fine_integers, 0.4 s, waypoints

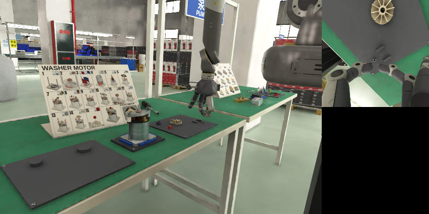R 379 -330 44, 0 0 -100, 55 -83 0, 12, tips 0 -19 158, 30 125 157, 0 17 160, -30 125 157. Base. Camera 184 688 328, 37 -90 -24, -92 -39 5
37879,-32991,4424,-30042,-9053,0,1200,0,-1858,15789,3034,12492,15683,0,1672,15999,-3034,12459,15673,0,0,0

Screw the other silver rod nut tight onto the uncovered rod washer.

37869,-32867,1165,-29912,-9634,4,1229,0,-1890,15801,3034,12484,15692,0,1683,15992,-3034,12465,15665,5,0,4
